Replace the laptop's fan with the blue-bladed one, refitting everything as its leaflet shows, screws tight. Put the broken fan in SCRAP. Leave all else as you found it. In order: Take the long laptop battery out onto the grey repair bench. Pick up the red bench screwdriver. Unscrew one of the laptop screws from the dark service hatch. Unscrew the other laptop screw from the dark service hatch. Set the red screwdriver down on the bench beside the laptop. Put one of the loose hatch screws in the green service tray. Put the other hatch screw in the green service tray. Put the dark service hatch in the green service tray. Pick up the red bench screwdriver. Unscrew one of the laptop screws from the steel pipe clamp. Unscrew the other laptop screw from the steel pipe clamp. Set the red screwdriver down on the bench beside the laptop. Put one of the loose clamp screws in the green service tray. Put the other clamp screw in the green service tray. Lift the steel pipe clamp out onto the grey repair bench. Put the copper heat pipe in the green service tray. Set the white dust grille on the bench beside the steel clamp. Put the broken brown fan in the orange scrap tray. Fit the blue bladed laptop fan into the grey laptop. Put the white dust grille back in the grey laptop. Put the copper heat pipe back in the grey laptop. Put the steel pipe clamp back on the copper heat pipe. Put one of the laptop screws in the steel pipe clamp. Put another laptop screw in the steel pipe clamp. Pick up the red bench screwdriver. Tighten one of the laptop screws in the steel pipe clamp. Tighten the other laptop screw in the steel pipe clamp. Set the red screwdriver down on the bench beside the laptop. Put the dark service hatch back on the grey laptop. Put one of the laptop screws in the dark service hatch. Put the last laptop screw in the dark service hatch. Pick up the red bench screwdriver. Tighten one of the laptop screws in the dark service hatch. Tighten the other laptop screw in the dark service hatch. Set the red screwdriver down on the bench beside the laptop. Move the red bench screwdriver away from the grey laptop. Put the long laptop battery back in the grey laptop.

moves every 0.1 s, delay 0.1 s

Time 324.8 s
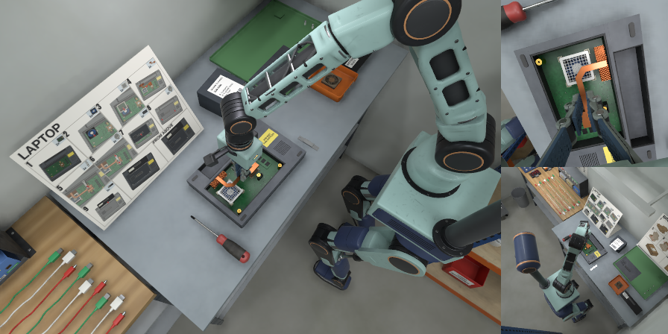C563 R494707349500600500424500565009e562583358

R500512500
R500511500
R500504500
hold
hold
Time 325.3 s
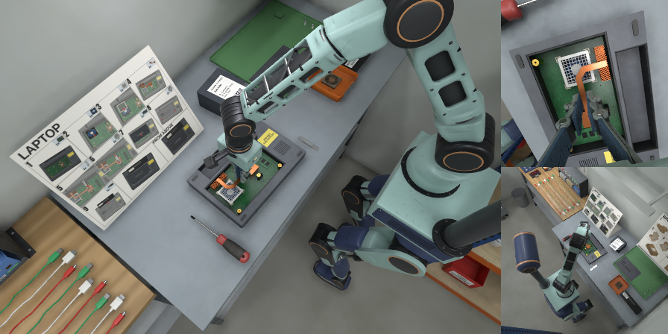C563 R494710349500600500424500565009e561584359

R500500500
R500501500
R501503500
R500504500
R500504500
R500504500
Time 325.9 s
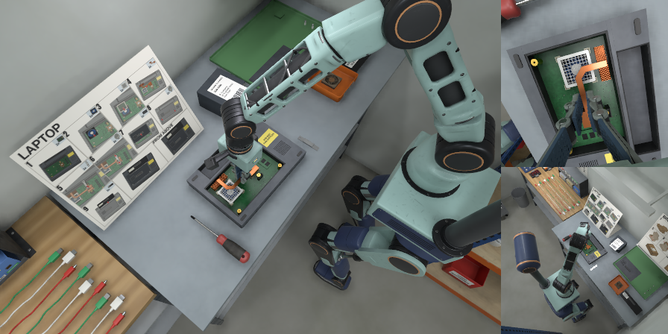C563 R494712349500600500424500565009e560585359

R500505500
R500505500
R500505500
R500500500
hold
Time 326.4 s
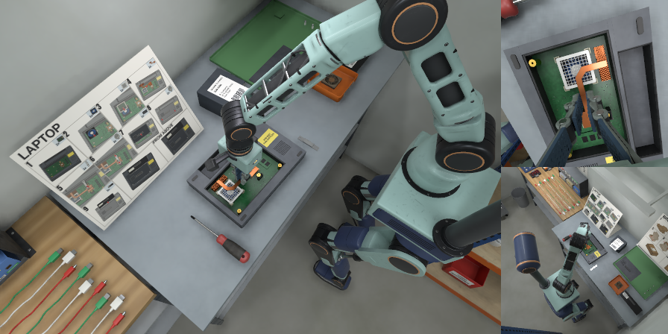C563 R494713349500600500424500565009e559586359

hold
hold
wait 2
R500489500
R500480500
R500481500
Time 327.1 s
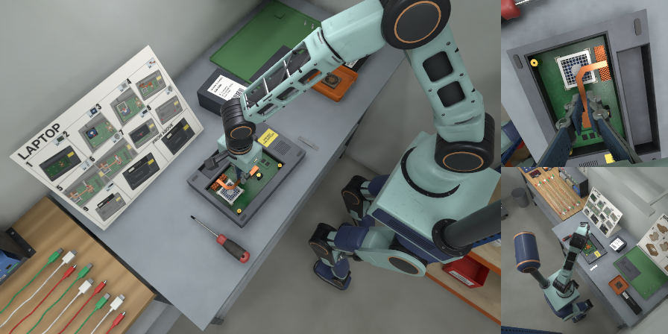C563 R494710349500600500424500565009e560585359

R500491500
R500503500
R500512500
R500511500
hold
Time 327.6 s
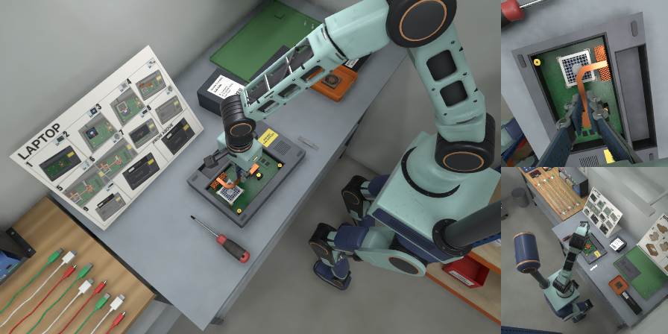C563 R494710349500600500424500565009e562584358

hold
hold
R500500500
R500501500
R500503500
R500504500
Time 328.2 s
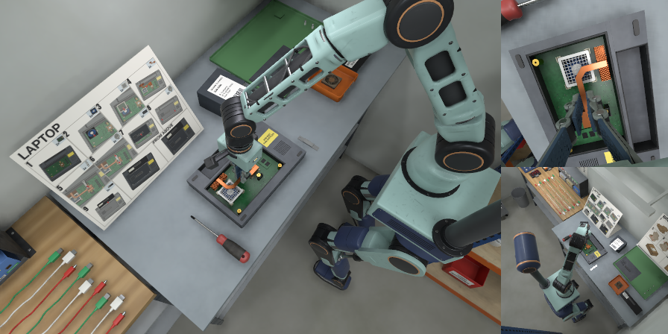C563 R494711349500600500424500565009e561584359

R500505500
R500505500
R500504500
R500504500
R500504500
